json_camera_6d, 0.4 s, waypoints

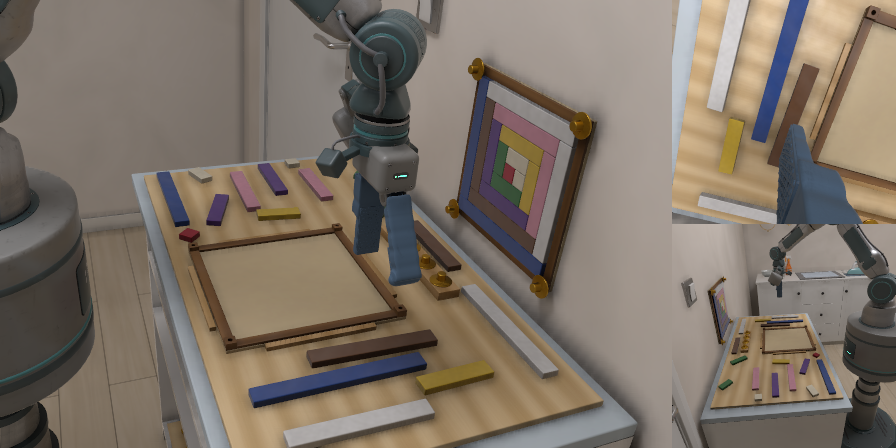R 41 28 847, -7 87 49, -37 -47 80, 90. Base. Camera 1446, 6 -87 -49
{"arm": {"position": [0.041, 0.028, 0.847], "rotation": [-0.927, 0.127, -0.353, -0.370, -0.475, 0.799], "gripper": 0.090}, "base": [0.000, 0.000, 0.000]}

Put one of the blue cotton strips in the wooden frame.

{"arm": {"position": [0.014, 0.155, 0.908], "rotation": [-0.927, 0.125, -0.354, -0.369, -0.477, 0.798], "gripper": 0.035}, "base": [0.000, 0.000, 0.000]}
